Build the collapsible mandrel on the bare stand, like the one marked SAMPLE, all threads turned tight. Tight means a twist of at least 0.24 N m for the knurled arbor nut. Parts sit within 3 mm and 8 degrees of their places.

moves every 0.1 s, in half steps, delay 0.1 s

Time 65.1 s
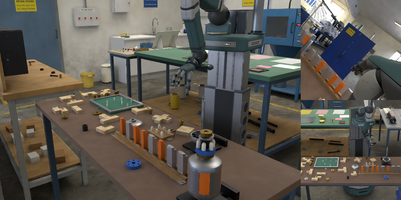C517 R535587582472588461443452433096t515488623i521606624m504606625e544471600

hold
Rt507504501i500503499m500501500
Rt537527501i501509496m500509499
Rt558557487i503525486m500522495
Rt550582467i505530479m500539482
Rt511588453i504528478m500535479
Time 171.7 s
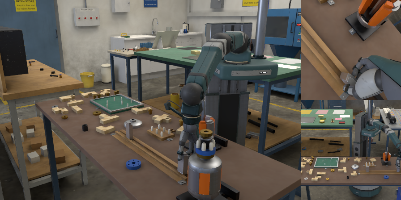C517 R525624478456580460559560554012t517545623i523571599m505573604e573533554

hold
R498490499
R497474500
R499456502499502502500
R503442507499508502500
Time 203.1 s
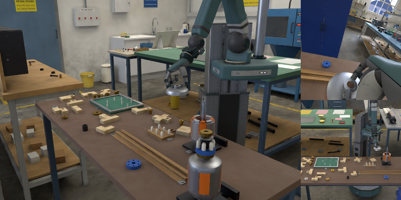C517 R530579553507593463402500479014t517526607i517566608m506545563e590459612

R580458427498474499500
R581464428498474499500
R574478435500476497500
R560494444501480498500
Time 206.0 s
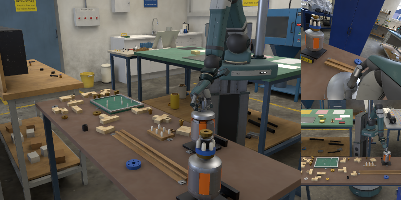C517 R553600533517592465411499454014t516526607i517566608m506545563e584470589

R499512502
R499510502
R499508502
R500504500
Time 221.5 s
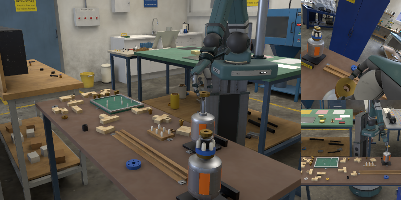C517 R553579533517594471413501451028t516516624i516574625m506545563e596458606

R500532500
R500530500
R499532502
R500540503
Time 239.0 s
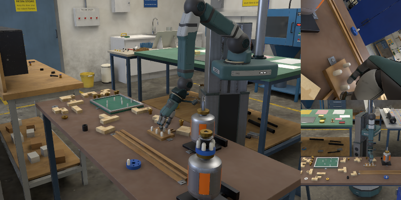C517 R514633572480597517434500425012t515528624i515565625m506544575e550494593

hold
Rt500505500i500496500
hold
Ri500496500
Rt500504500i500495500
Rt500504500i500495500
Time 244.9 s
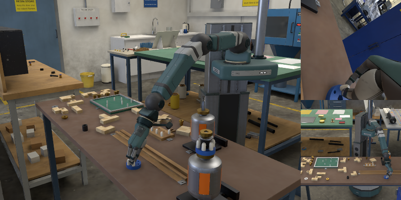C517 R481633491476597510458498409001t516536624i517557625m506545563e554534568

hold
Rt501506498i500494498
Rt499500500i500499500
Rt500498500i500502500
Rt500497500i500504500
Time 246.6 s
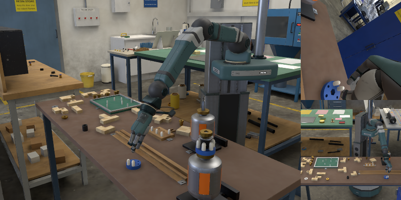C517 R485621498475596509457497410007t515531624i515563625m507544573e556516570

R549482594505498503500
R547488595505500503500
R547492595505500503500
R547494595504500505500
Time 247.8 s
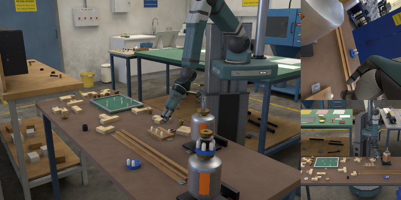C517 R516618557465593516456499410007t515531624i515563625m507544574e562483590

R512536531
R505530513501502498500
R501522506
R499514502
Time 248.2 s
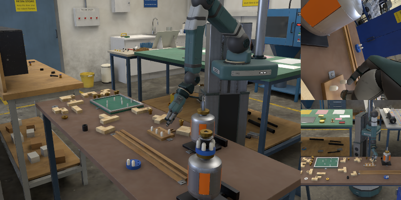C517 R520625564466592518454500411007t515531624i515563625m507544574e558488589

R498508499
hold
hold
R500500500
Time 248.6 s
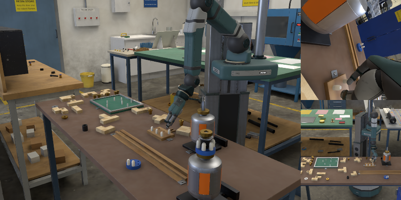C517 R520627564466592518454500411007t515531624i515563625m507544574e556490589

hold
R500508500t500497501i500503500
R502520501
R502526501i500502500
R502524501
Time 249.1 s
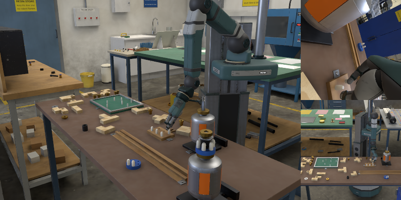C517 R520630564466592518454500411010t515529625i515565625m507544574e555492588

R500518500
R500512500
R500508500
hold
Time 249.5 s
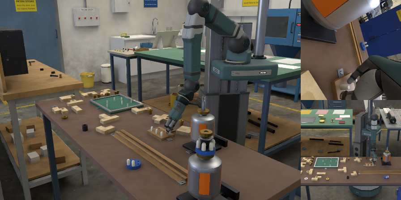C517 R520634564466592518454500411011t515528625i515565625m507544574e553495586

hold
hold
Rt500507500i500495500
hold
Rt500507500i500495500
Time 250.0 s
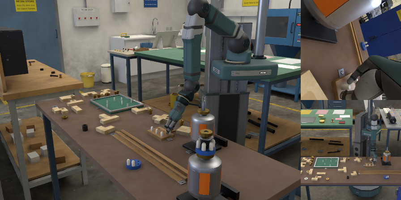C517 R520634564466592518454500411007t515531625i515563626m507544574e553496586

Rt500506499i501495500
Rt500506499i501495500
Rt500503499i500497499
Rt501508497i501492497m500500498
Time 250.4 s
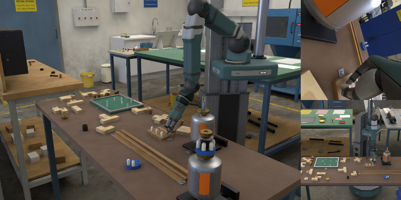C517 R520634564466592518454500411001t515536625i516560626m507544574e553496586

R500500500t501512495i502488495m500500497
Rt501513495i502488495m500500497
Ri502488496m500500497
Rm500500497
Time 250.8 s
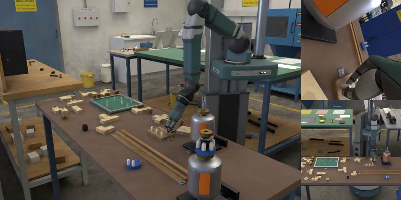C517 R520634564466592518454500411000t515537624i516559625m507544571e553496586

Rt502513496m500500497
Rt502512496m500500497
R500494500
R500484500m500500497
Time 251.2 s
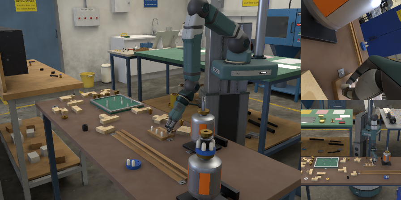C517 R520634564466592518454500411000t515537624i516559625m507544568e553496586

R500468497
R496450492m500500497
R487438476500496500500
R479438453500494500500
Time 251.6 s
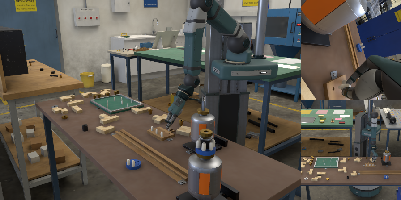C517 R519626563466592517454500411000t515537624i516559625m507544565e556490588

R468446431500492500500m500501498
R460460415500490500500
R456474407500490500500
R457484403500490500500
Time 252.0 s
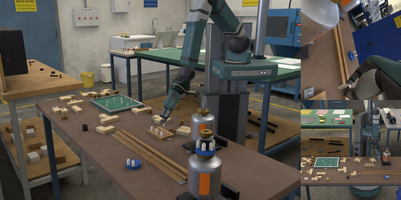C517 R513616550465592516459500409000t515537624i516559625m507545563e563483589

R457490403500492500500
R458496401500492500500
R456500400499492502500
R458502401499492502500
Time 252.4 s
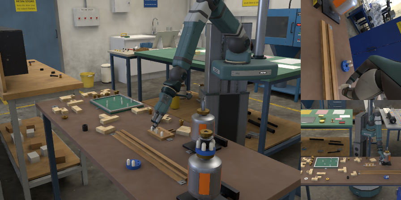C517 R502614527464592514466501406000t515537624i516559625m507545562e562489582

R457506403499494502500
R457512403499494502500
R459520407499494502500
R463530414
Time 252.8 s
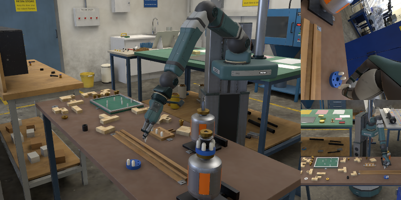C517 R492616507463592512471501404000t515537624i516559625m507545562e560501575

R472540433497496500500
R483548461
R494546484
R499534494
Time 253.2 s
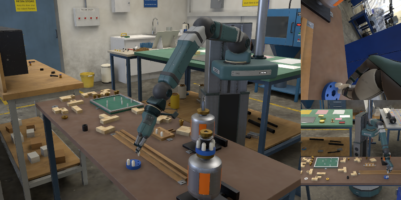C517 R487624495463592511473500404000t515537624i516559625m507545562e557517569

R501524498
R502516501
R500508500
hold
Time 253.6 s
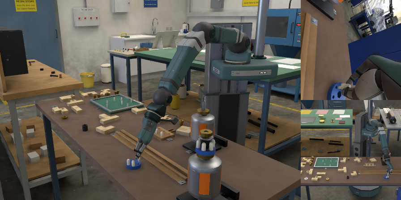C517 R487629495463592510473500404000t515537624i516559625m507545562e556522568

hold
hold
R499504502497502500500
R499506502496504499500
R499506502496504499500
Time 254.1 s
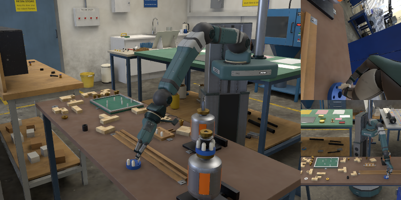C517 R486630495463592509472498404000t515537624i516559625m507545562e556523568

R500506500496502499500
R500506500497502500500
R500506500497502500500
R499510502
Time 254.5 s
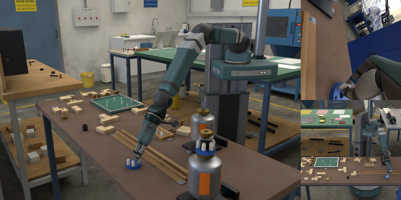C517 R486631494463593508470496405000t515537624i516559625m507545562e556523568

R499514502
R500512500
R500510500
hold
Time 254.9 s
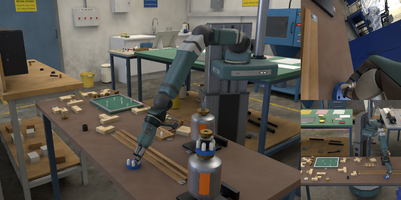C517 R486633495463593507470496405000t515537624i516559625m507545562e556525567

Rt503512496i502487495
R500500500
hold
Rt501509497i501491497
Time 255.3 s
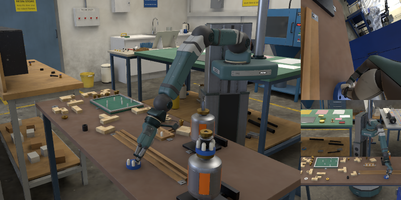C517 R486634495463593507470496405000t516537624i516558625m507545562e555526567

Rt500503499i500497499
Rt500499500i500501500
Rt500497500i500503500
Rt500497500i500503500
hold
Rt500497500m500500502
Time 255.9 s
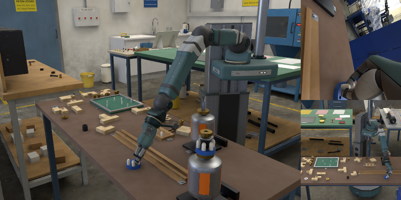C517 R486634495463593507470496405004t516534624i516561625m507545562e555526567

Rm500497504
R500498500m500499505
R500486500m499499507
R502472501t500499500m499500506
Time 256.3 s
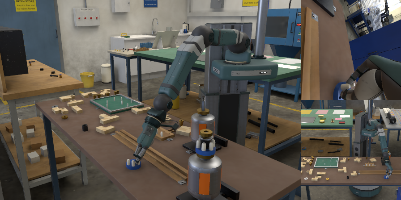C517 R486634495463593507470496405006t516531624i516563625m507543566e555526567

R502456511500502500500m500501504
R503446524498504499500m500500502
R506448551498510496500m500500502
R510456579497516490500m500500502
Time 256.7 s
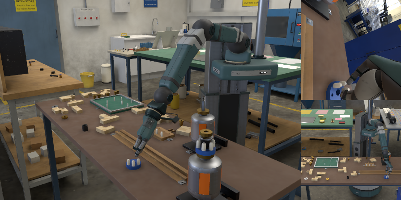C517 R487626497463593507468495405007t515531624i516563625m506544572e556517569

R513468595495524487500m500500502
R513476603493528485500
R512484604492530484500
R510488606493532483500
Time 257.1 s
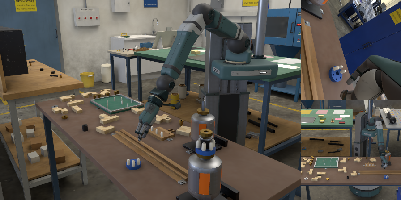C517 R490618515472596508454494412007t515531624i516563625m506543574e557501577

R510492606493534483500
R510494606492534484500
R510496603490534486500
R510500600492532487500
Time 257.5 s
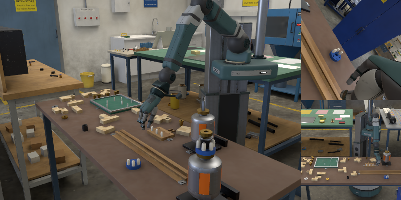C517 R493616537485599507433495426007t515531624i516563625m506543574e556491587

R510502600492534487500
R511506599492534487500
R511514599493532490500
R510524596496528492500
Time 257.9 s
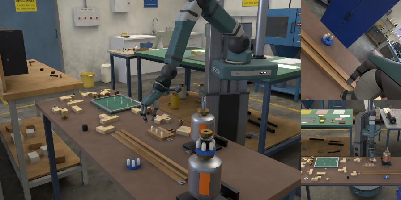C517 R497617558496600502416498445007t515531624i516563625m506543574e555486596

R507532576498520496500
R506536551500512497500
R503532527
R499526512
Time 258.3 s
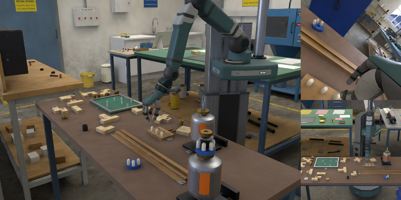C517 R499623573500600500409500459007t515531624i516563625m506543574e551487601

R498518503
R499512502
R500506500
hold
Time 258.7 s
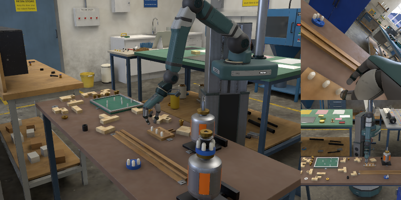C517 R499627575500600500409500459007t515531624i516563625m506543574e549491601

hold
hold
R500512500t499497500i499503500
R500524500
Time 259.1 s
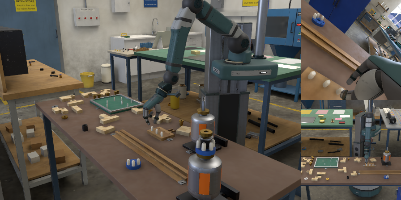C517 R499628575500600500409500459007t515531624i516563625m506543574e548491601

R500526500t500498500
R500520500i500501500
R500514500499500502500
R500510500
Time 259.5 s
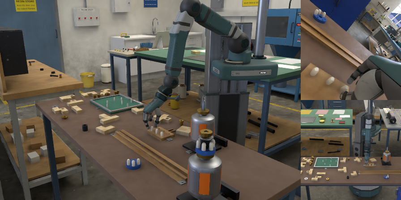C517 R499633575500600500409500459011t515528624i515565625m506544574e546495600

hold
hold
hold
Rt500504500i500496500
hold
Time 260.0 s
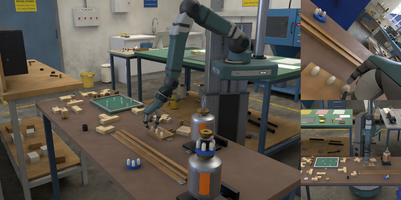C517 R499634575500600500409500459011t515528624i515565625m506544574e545496599

Rt500504500i500496500
Rt500504500i501495500
hold
Rt500504500i501495500
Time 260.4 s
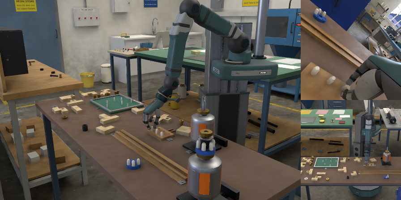C517 R499633575500600500409500459003t515533624i516560625m506544574e545496599

Rt500502500i500497500
Rt500504499i500496499
Rt501508497i501491496m500500497
Rt501512496i502488495
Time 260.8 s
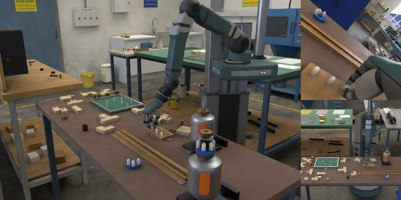C517 R499633575499600500409500459001t515534624i516558626m506544574e546496599

Rm500500497
Rt501513496i502489496m500500497
Rm500500497
Rm500500497
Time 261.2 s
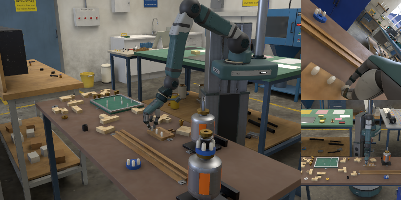C517 R499633575500600500409500459000t515535624i516557625m506544570e545496599

hold
R500494500m500500497
R500484500
R500468497
R499452492m500500497
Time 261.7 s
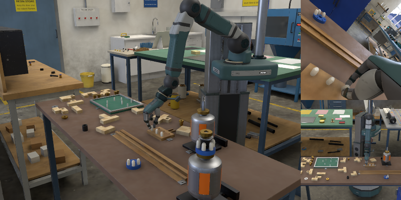C517 R499632575499600500409499459000t515535624i516557625m507544566e546495600

R496440475500496500500
R492438450500490500500
R487446425501486498500m500501498
R485460408500484500500
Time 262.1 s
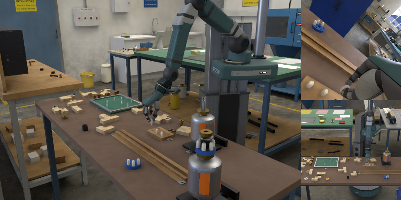C517 R498620569499600500410499456000t515535624i516557625m507544564e552487600

R483472400500484500500
R482482394500484500500
R483490392500484500500
R485498394500486500500
